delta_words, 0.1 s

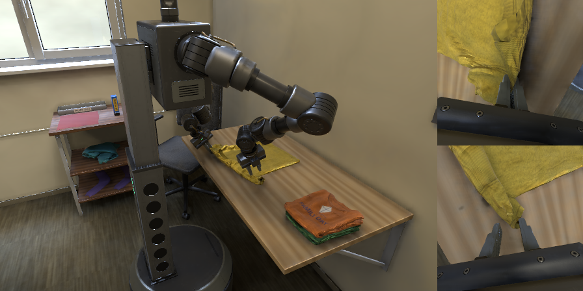R 150 646 1024, 24 92 32, 90 -33 28, 32. L -47 697 1306, 51 85 15, -76 52 -39, 3. Base. Camera 723, -1 45 89, 100 1 0

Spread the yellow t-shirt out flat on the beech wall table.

R left 2 up 10 away 9 tipnear 4 tipleft 3 L right 0 tipaway 0 close 3 B500500500
